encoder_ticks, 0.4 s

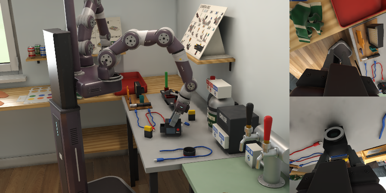R joints 40 54 21 85 -3 46 -2, 302 -405 80, -35 24 -90, -59 -81 1, 58. L joints 38 21 7 131 0 21 -1, 292 367 229, 0 0 -100, 59 -81 0, 28. Torso joints 738. Base. Camera -641 -1755 766, 47 82 -31, 86 -51 -4
2507,2659,2286,3013,2012,2569,2030,58,2476,2287,2131,3535,2043,2289,2034,28,738,0,0,2048

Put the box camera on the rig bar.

2453,2511,2309,3143,2000,2540,2001,48,2477,2288,2131,3535,2044,2288,2033,28,739,0,0,2048
